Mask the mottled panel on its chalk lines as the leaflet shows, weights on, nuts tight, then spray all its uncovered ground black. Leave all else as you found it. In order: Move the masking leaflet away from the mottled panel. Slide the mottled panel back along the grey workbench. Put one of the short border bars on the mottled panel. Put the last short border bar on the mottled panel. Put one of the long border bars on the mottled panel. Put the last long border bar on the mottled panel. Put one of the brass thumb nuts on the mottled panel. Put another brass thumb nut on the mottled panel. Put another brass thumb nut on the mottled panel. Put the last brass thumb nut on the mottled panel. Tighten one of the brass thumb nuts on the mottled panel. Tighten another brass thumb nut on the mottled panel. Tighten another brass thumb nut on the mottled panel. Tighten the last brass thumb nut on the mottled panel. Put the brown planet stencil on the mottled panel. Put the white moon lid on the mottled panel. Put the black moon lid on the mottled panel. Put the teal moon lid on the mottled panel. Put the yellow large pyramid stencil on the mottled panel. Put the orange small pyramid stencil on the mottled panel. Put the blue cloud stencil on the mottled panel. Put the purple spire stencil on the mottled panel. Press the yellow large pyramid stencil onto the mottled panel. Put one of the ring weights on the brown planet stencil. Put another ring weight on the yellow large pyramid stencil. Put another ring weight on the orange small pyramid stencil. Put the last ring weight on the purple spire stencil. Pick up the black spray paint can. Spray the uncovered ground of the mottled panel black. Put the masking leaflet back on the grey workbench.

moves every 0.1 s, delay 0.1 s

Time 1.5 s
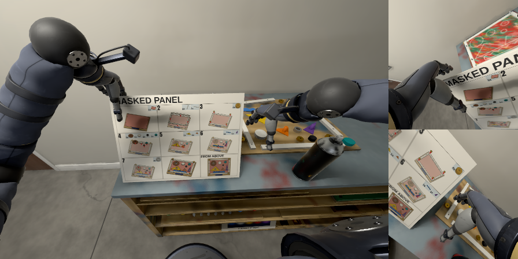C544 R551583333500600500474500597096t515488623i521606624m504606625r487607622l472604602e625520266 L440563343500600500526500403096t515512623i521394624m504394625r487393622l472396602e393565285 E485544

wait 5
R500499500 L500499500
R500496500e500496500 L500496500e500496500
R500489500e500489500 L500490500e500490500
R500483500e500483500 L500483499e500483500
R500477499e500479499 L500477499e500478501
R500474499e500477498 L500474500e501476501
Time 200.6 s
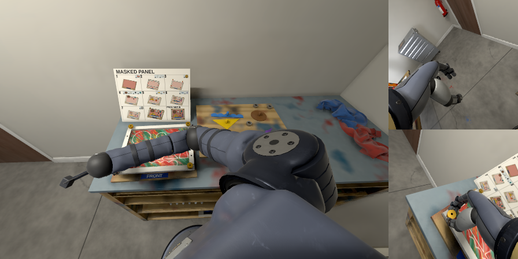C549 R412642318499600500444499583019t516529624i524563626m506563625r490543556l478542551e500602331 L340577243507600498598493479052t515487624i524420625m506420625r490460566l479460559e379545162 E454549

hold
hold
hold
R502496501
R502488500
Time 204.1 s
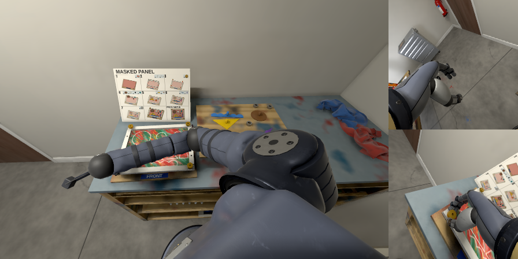C549 R413643318500600500444500583019t514529624i524562625m506564625r490543556l478542551e501603330 L340577243507600498598493479052t515487624i524420625m506420625r490460566l479460559e380545162 E454549

hold
hold
hold
hold
R500500500
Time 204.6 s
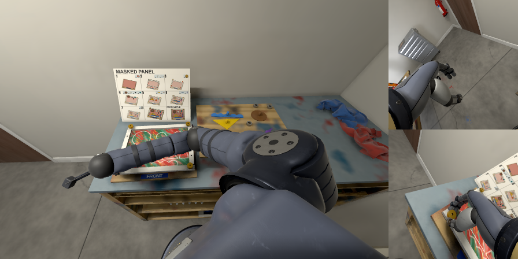C549 R413643318500600500444500583019t515529624i524562625m506564625r490543556l478542551e501603330 L340577243507600498598493479052t515487624i524420625m506420625r490460566l479460559e380545162 E454549

hold
hold
hold
Rt502506499i499498500m500496499
Rt500501500i500499500m500499500
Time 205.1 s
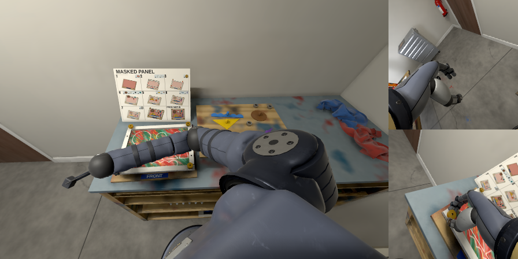C549 R413643318500600500444500583019t515529624i524562625m506564625r490543556l478542551e501603330 L340577243507600498598493479052t515487624i524420625m506420625r490460566l479460559e380545162 E454549

Rt500499500i500501500m500501500
Rt500498500i500503500m500503500
Rt500497500i500504500m500504500
Rt500494500i500508500m500506500r500499501l500499501
Rm500505500r500497503l500500503
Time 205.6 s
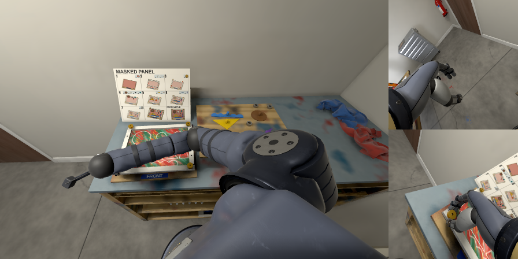C549 R413643318500600500444500583024t515527624i524565626m506567626r490543556l478542551e501603330 L340577243507600498598493479052t515487624i524420625m506420625r490460566l479460559e380545162 E454549

Rr500498506l500499504
Rl501498506
Rr500500503
R500495500r500500502l500500502
R500484500r500500502l500500502
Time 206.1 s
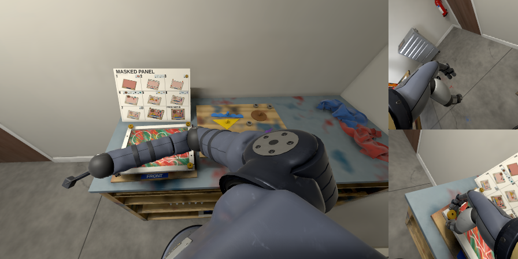C549 R413643318500600500444500583035t514522624i524572626m506572626r490540562l478540557e501603330 L340577243507600498598493479052t515487624i524420625m506420625r490460566l479460559e380545162 E454549

R500476499r500500502
R500474499i499500500r500500502
R500479500r500500502l501499501
R500489500
hold
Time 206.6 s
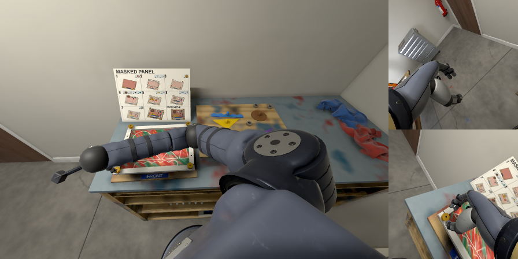C549 R413632318500600500444500583035t514522624i524572626m506572626r490540565l478539560e499600332 L340577243507600498598493479052t515487624i524420625m506420625r490460566l479460559e380545162 E454549

hold
hold
hold
B500500502
B500500508
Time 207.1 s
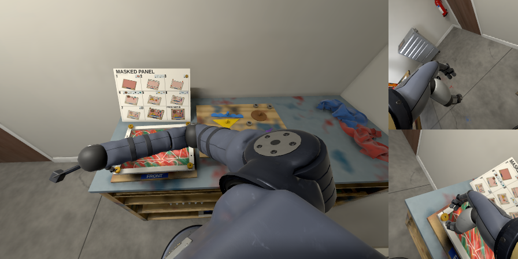C549 R413632318500600500444500583035t514522624i523572626m506572626r490540566l479539560e499600332 L340577243507600498598493479052t515487624i524420625m506420625r490460566l479460559e380545162 E454549

B500500517
B500500527
L500500498 B500500536
R499499498 B500500544
L500500498 B500500550
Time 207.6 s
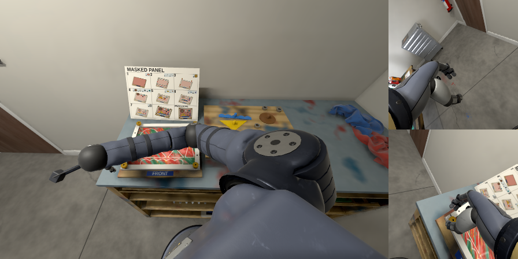C549 R413632318500600500444500583035t514522624i523572626m506572626r490540566l479539560e499600332 L340577243507600497598493479052t515487624i524420625m506420625r490460566l479460559e380545162 E454549

B500500557
R500500500 L500500499 B500500563
B500500569
B500500573
L500499499 B500500577
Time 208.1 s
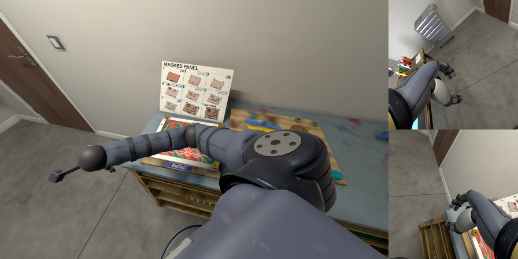C549 R412632318500600500444500583035t514522624i523572626m506572626r490540566l479539560e498600331 L339577243507600498598493479052t515487624i524420625m506420625r490460566l479460559e380545161 E454549

R500500499 B500500579
L501499499 B500500581
B500500581
B500500581
B500500579
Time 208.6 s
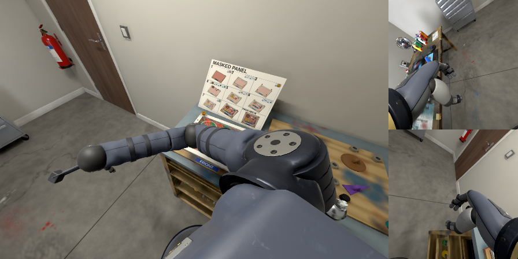C549 R412632317500600500444500583035t514522624i523572626m506572626r490540566l479539560e498600332 L340577242507600498598492479052t515487624i524420625m506420625r490460566l479460559e380545161 E454549

B500500576
B500500572
L501500501 B501500568
B501500563
B500500557
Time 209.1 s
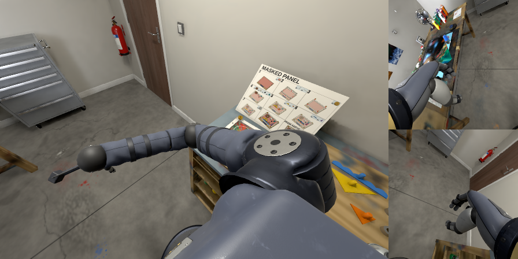C549 R412632318500600500444500583035t514522624i523572626m506572626r490540566l479539560e498600332 L340577242507600498598492479052t515487624i524420625m506420625r490460566l479460559e380545162 E454549

B500500550
L501499501 B500500542
R501499501 B500500533
B500500525
R501500502 B500500516
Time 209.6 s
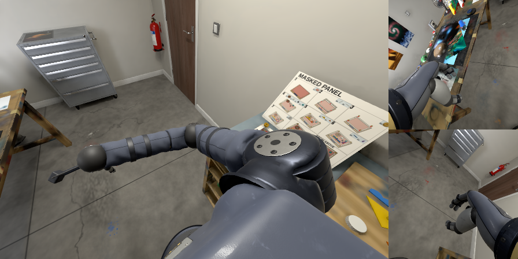C549 R412632318500600500444500583035t514522624i523572626m506572626r490540566l479539560e498600332 L340577243507600498598492479052t515487624i524420625m506420625r490460566l479460559e380545162 E454549

R502500502 L501500502 B500500507
R502500501 B505500501
B516500500
B529500500
B541500500
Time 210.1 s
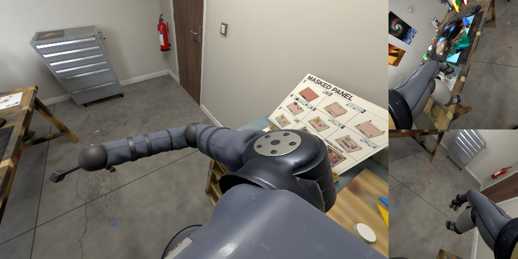C549 R412631318499600500444499583035t514522624i523572626m506572626r490540566l479539560e497600333 L339577243507600498598493479052t515487624i524420625m506420625r490460566l479460559e378545163 E454549

B550500500
B557500500
B561500500
B562500500
R500500500 B560500500
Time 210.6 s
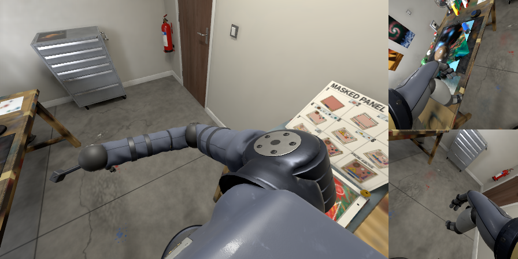C549 R413632318500600500444500583035t514522624i523572626m506572626r490540566l479539560e499600332 L340577243507600498598493479052t515487624i524420625m506420625r490460566l479460559e380545162 E454549

B555500500
B547500500
B537500500
B525500500
B511500500
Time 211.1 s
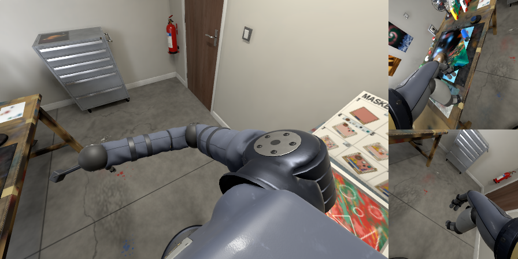C549 R413632318500600500444500583035t514522624i523572626m506572626r490540566l479539560e500600331 L340578243508600497598492479052t515487624i524420625m506420625r490460566l479460559e381545161 E454549

B502500498
B499500492
B499500486
B500500480
L499501504 B500500474
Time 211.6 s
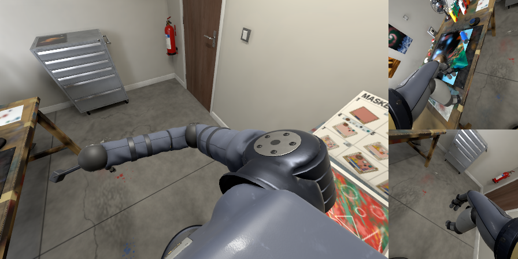C549 R413631318500600500444500583035t514522624i523572626m506572626r490540566l479539560e498600333 L340577243507600498598493479052t515487624i524420625m506420625r490460566l479460559e379545163 E454549

B500500468
L501499500 B500500463
R502499500 B500500458
B500500453
B500500448
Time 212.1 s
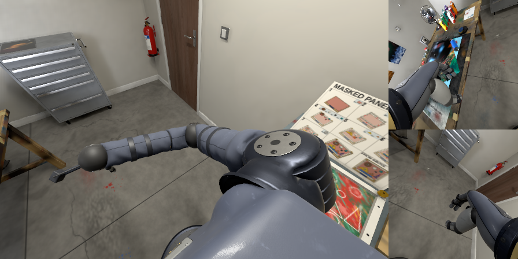C549 R413632318500600500444500583035t514522624i523572626m506572626r490540566l479539560e499600332 L340577243507600498598493479052t515487624i524420625m506420625r490460566l479460559e379545163 E454549

L500500502 B500500444
R501500501 B500500440
B500500435
B500500431
B500500428
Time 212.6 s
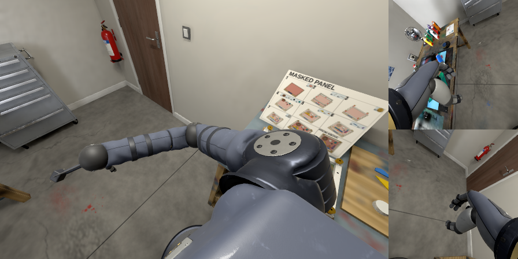C549 R413632318500600500444500583035t514522624i523572626m506572626r490540566l479539560e499600332 L340577244507600498598492479052t515487624i524420625m506420625r490460566l479460559e380545163 E454549

R500500500500501500500 B500500425
B500500423
R501500500 L501500501 B500500420
B500500418
B500500417
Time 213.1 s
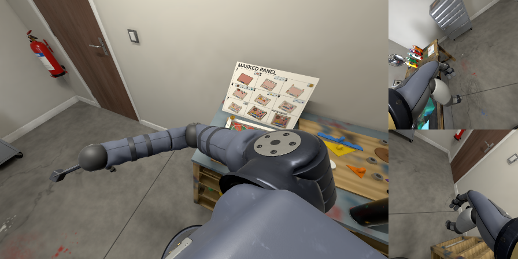C549 R413632318500600500445500583035t514522624i523572626m506572626r490540566l479539560e499600332 L340577244507600498598492479052t515487624i524420625m506420625r490460566l479460559e380545163 E454549

B500500416
B500500415
B500500415
B500500415
B500500416
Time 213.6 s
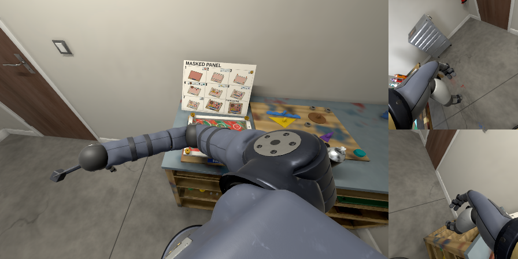C549 R413632318500600500445500583035t514522624i523572626m506572626r490540566l479539560e499600332 L340577244507600498598492479052t515487624i524420625m506420625r490460566l479460559e380545163 E454549

B500500417
B500500419
B500500420
B500500423
B500500426
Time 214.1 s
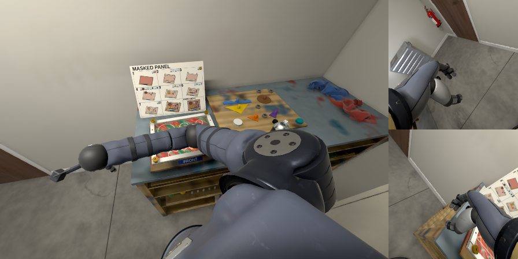C549 R413632318500600500445500583035t514522624i523572626m506572626r490540566l479539560e499600332 L340577244507600498598492479052t515487624i524420625m506420625r490460566l479460559e380545163 E454549

B500500429
L500499499 B500500432
B500500437
B500500441
B500500445
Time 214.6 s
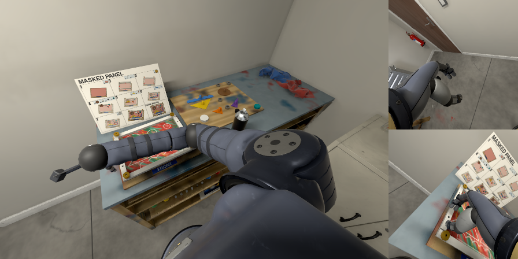C549 R413632318500600500445500583035t514522624i523572626m506572626r490540566l479539560e499600332 L340577244507600498598492479052t515487624i524420625m506420625r490460566l479460559e379545163 E454549

L500500499 B500500450
B500500455
R499499499 B500500460
B500500465
L500500499 B500500471
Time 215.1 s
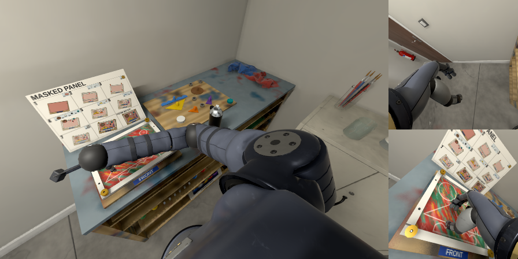C549 R413632318500600500445500583035t514522624i523572626m506572626r490540566l479539560e499600332 L340577244507600498598492479052t515487624i524420625m506420625r490460566l479460559e379545162 E454549

B500500477
B500500483
R500500499500499500500 L500500498 B500500489
B500500495
R500500499
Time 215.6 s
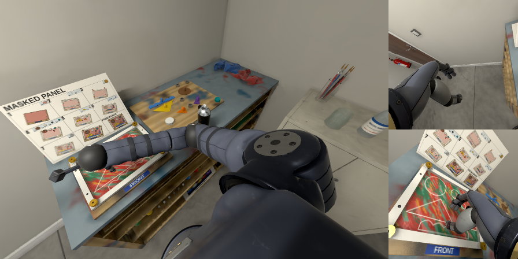C549 R413632318500600500444500583035t514522624i523572626m506572626r490540566l479539560e499600332 L339577243507600498598493479052t515487624i524420625m506420625r490460566l479460559e380545162 E454549

hold
hold
hold
hold
E502500
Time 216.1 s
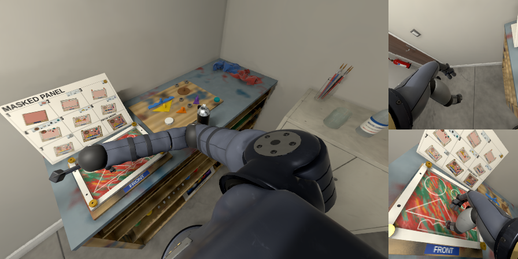C549 R413632318500600500444500583035t514522624i523572626m506572626r490540566l479539560e499600332 L339577243507600498598493479052t515487624i524420625m506420625r490460566l479460559e380545162 E454549

E519500
E547500
E578500
E595500
E591500
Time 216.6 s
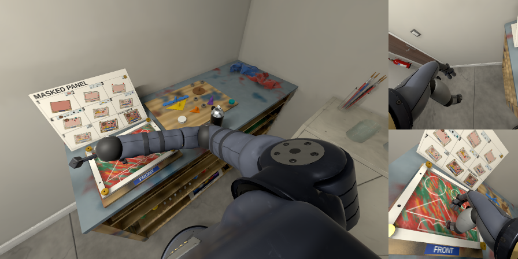C549 R428632330500600500458500591035t514522624i523572626m506572626r490540566l479539560e515600330 L343577269507600497593493464052t515487624i524420625m506420625r490460566l479460559e370545182 E463549

E567500
hold
hold
hold
hold
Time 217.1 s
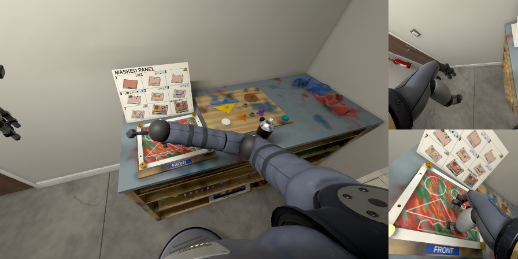C549 R465632348500600500491500600035t514522624i523572626m506572626r490540566l479539560e547600319 L365577318505600495576493435052t515487624i524420625m506420625r490460566l479460559e361545228 E483549

hold
hold
hold
hold
R505493493500496500500 L511507501500503500500
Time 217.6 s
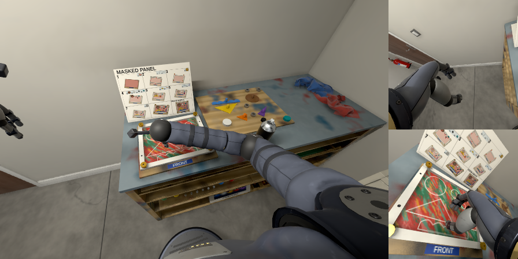C549 R465632348500600500491500600035t514522624i523572626m506572626r490540566l479539560e547600319 L365577319505600494575493435052t515487624i524420625m506420625r490460566l479460559e361545228 E483549

R511488484500491500500t501499500i500501500 L523515501500507500500t500495500i500504500m500504500
R519489473500484500500 L536523502501511501500t500494500i500505500m500505500
R526494463500478500500 L546529503502514501500i500505500m500505500
R530498463500475500500e548496495 L552533503501516501500t501500500i500501500m500500501
R531500468499474500500 L553534503501516501500t501495500i500503500m500502500r500500499
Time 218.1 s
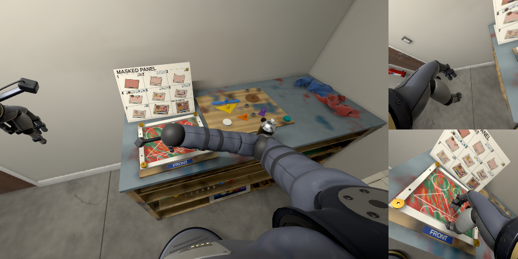C549 R473628337500600501469499595037t515521624i523573626m506572626r490540566l479539560e560600318 L380587320503600495564494424042t515482624i524424625m506425625r490460566l479460559e361548229 E483549

R531500476499473500500 L553535503501516500500t500498500m500502500r501500500e503508517
R531500484499473500500 L553535504502516500500t500494500i500504500m500504499e505509521
R531500492499473500500 L553535504502517500500t499501500i500501500m500501500r500500501e506511524
R532501499499473500500 L553536503501517500500t500501500
R532500506500473500500 L553535503501516500500
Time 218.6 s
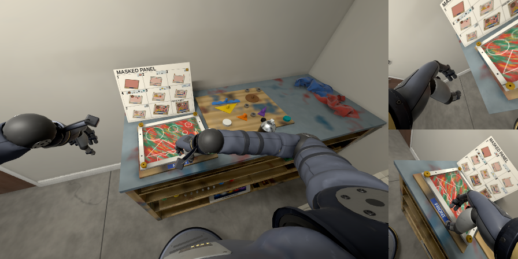C549 R490628326500600500427500568037t515521624i523573626m506572626r490540566l479539560e588592314 L409606322500600497537497407035t515477624i523428625m506427625r491460566l479460559e363554240 E483549

R532500513500473500500 L552535503502516500500
R532500523499473500500 L549535503502515499500
R532500531499473500500 L544534502502514499500
R531501538500475501500 L530528502501510500500e512516518
R528503539500477501500 L516521501501505500500e508511510
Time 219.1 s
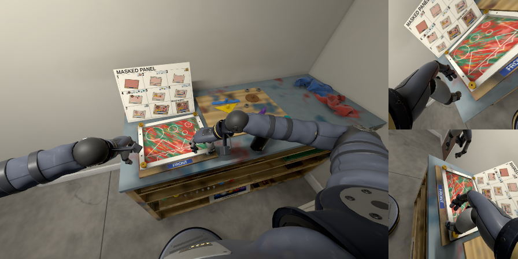C549 R507628334501600500403501523037t515521624i523573626m506572626r490540566l479539560e607576308 L436625324500600499509499400037t515479624i524427625m506427625r490460566l479460559e370565256 E483549

R520507529500483501500 L507512500e503505504
R511510517500489501500 Le501502501
R505507507
L499499500500501500500
hold
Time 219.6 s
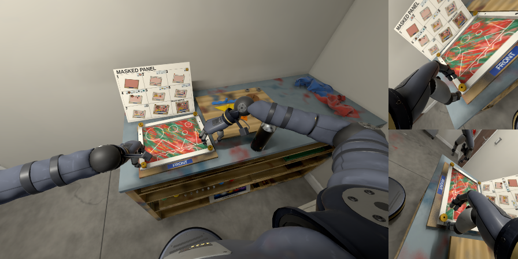C549 R517631348499600500400499496037t515521624i523573626m506572626r490540566l479539560e607575308 L441631324500600500505500400037t515479624i524427625m506427625r490460566l479460559e373568259 E483549

hold
hold
hold
hold
L499500500
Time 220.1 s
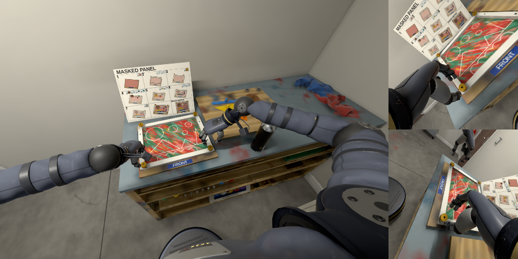C549 R517631347500600500400500496037t515521624i523573626m506572626r490540566l479539560e607575308 L440631324500600500504500400037t515479624i524427625m506427625r490460566l479460559e372568259 E483549

hold
hold
hold
hold
hold
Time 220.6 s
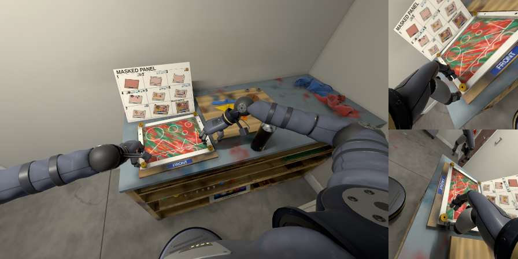C549 R517631347500600500400500496037t515521624i523573626m506572626r490540566l479539560e607575308 L440631324500600500504500400037t515479624i524427625m506427625r490460566l479460559e372568259 E483549

hold
hold
hold
hold
hold
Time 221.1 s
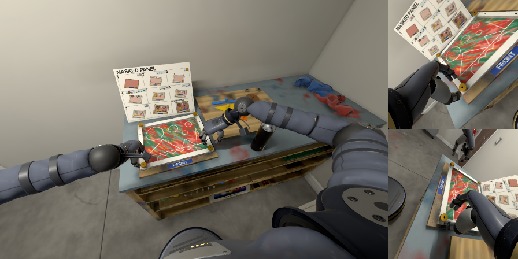C549 R517631347500600500400500496037t515521624i523573626m506572626r490540566l479539560e607575308 L440631324500600500504500400037t515479624i524427625m506427625r490460566l479460559e372568259 E483549

hold
hold
hold
hold
hold
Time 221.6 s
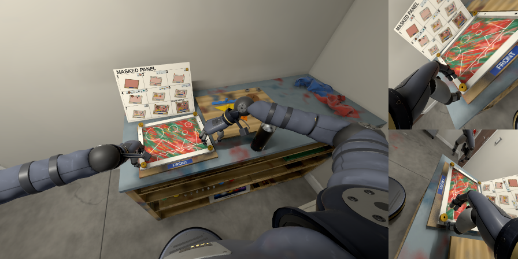C549 R517631347500600500400500496037t515521624i523573626m506572626r490540566l479539560e607575308 L440631324500600500504500400037t515479624i524427625m506427625r490460566l479460559e372568259 E483549

hold
hold
hold
hold
hold
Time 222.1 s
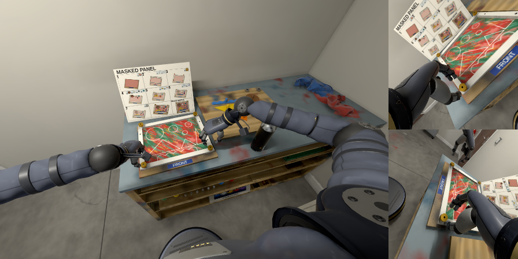C549 R517631347500600500400500496037t515521624i523573626m506572626r490540566l479539560e607575308 L440631324500600500504500400037t515479624i524427625m506427625r490460566l479460559e372568259 E483549

hold
hold
R501508500 L501509500
R501517500 L501517500
R500522500500500499500 L500522500
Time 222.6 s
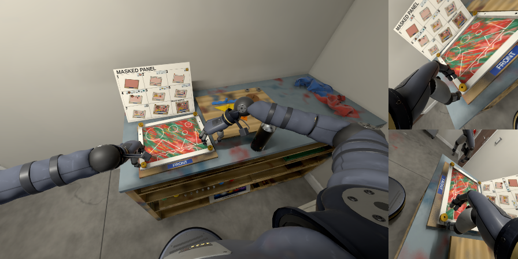C549 R517633348500600500400500496037t515521624i523573626m506572626r490540566l479539560e607575308 L440633324500600500504500400037t515479624i524427625m506427625r490460566l479460559e373569259 E483549

R499522500 L500522500
R500518500 L500518499
R500512500 L500513499
R500506499
hold
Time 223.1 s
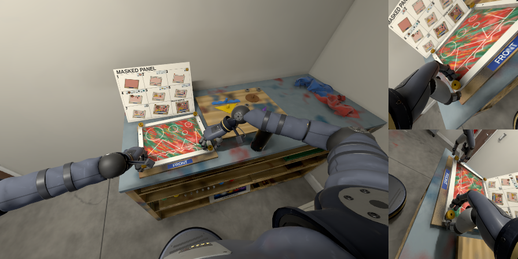C549 R517643348501600500400501496037t515521624i523573626m506572626r490540566l479539560e605579308 L440643324500600500504500400037t515479624i524427625m506427625r490460566l479460559e374574258 E483549

R500500500 L500500500
Rt500504500i500495500m500495500 Lt500496500i500504500m500504500
Rt500510500m500494500 Lt500490500i500505500m500510500
Rt500507500i500494500m500494500 Li500505500m500505500
Ri500494500m500494500 Lt500496500i500505500m500505500
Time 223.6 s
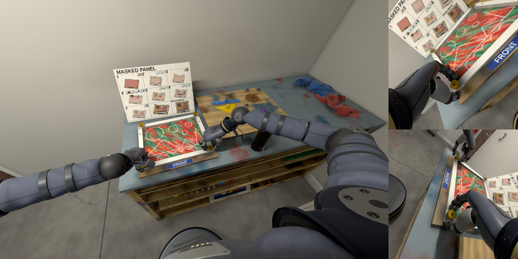C549 R517643348501600500400501496029t515524624i523569626m506568626r490540566l479539560e605579308 L441643324500600500504500400030t515476624i524430626m506431625r490460566l479460559e374575258 E483549

Rt500499500i500499500m500499500 Li500503500m500501500
Rt500508498i500497499m500496498r500500499l500500499 Lt501490497i499505499m500506498r500500498l500500499
Rt501517495i499494497m500493496r500500497l501500497 Lt502479493i499509497m500511496r500500497l500500497
Rt501511497i500496498m500495497 Lt502474490i498512496m499513494
R500499500500501500500t501510497m500495498r500500497l501500497 L500499500500501500500t502477492i499510497m499512495r500500497
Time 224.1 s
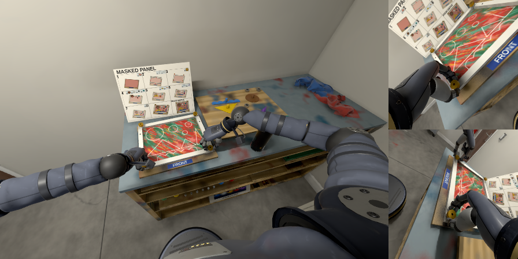C549 R517643347501600500400501496020t515529624i523564625m506564625r490540565l479539559e605579308 L441644324500600500504500400019t515470624i523436625m506436625r490460565l479460558e374575258 E483549

R500499500500510500500t501513496i499495499m500494498r500500497l501500497 L500499500500510500500i499510497r500500497l501499498
R499499500500520500500t501517495i499493499m499491497 L499499501500520500500t502479493l501499498e493486495
R500499499500529500500t502518494i498492498r500500497l500500498 L500499500500529499500t501480493i499508497m500510496r500500497l500499498
R500500500500534500500t502519494i499491498m500490497r500501497l500500498 L500500500499534499500t501482494i498507498m501509497l500500498
R500500500500533500500t502519494l500500498 L500500500499534500500t500484495i499506498m501508497r500499497l500500498e496473504
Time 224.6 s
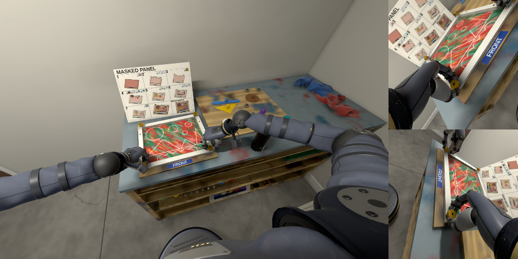C549 R517643348501600500403501523018t515530624i524564625m506564625r490540560l479539555e608578306 L440644324500600500476500403018t516469624i524437625m505437625r490460561l479459555e371570256 E483549

R500499500500529501500t502520493i499490497m500490496r500501498l500501498 L500499500500529500500t500485495l500499498
R500500500500525500500 L501499500500524500500t500486496m500508497r500499498l500499498e503474512
R500500500500523500500t502517495i498492498m499491497r500501498l500501499 L501499499500522499500i499506498r500499498
R500499500501522500500t502515495i498494498m500493497l500501499 L500500499500522500500i499505499
R500499500501522500500t502514496r499501499 L500500500500522500500t500486496r499499499e504496507
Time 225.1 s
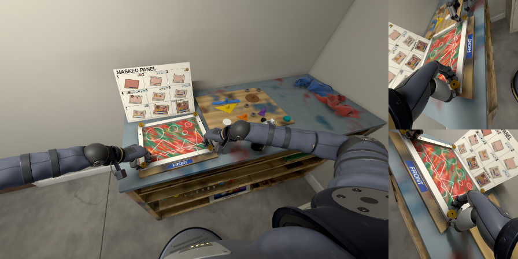C549 R517644347500600499428501569018t515530624i524563625m506563625r490541557l479540552e609582302 L440644324500600499431499428019t516470624i524437625m506436625r490459557l478458552e372556261 E483549

R500500500500522500500t502513496i499494498m500494497r499502499l500501499 L500499500500521500500m500507497r499498499e500516498
R500499500500522500500t502512497i499494498m500494498l500501499 L500499500500522500500e498526493
R500499500500522499500 L501500500500522500500t499487496e501527496
R500500500500528499500 L501500500500529500500t499488497i499504499m500506498e506532500
R500500500500539500500 L500500500500540500500
